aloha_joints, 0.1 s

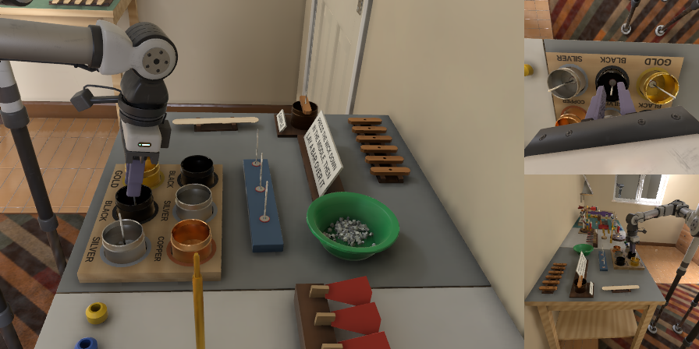R joints 102 96 -101 128 -89 89 9, 486 -253 77, -20 -5 -98, -27 96 1, 22. Torso joints 660. Base. Camera 647 -869 529, 6 82 -57, 100 -5 5
[1.789, 1.684, -1.758, 2.230, -1.557, 1.557, 0.150, 0.20, 0.660, 0.000, 0.000, 0.000]

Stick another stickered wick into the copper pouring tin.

[1.796, 1.710, -1.715, 2.235, -1.512, 1.575, 0.145, 0.20, 0.660, 0.000, 0.000, 0.000]
